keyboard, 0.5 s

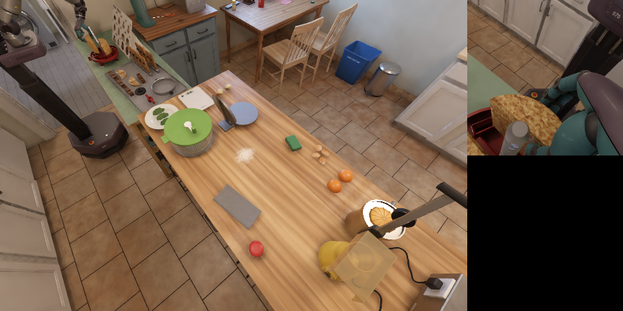R -1173 810 1606, 25 95 -18, -58 0 -81, 44, tips 15 17 124, 23 78 125, 6 73 125, -10 43 56, -22 41 51. Base. Camera 1852, -2 85 53, 100 2 0

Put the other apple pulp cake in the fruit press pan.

> d13 f15 s1 e1 l1 x15
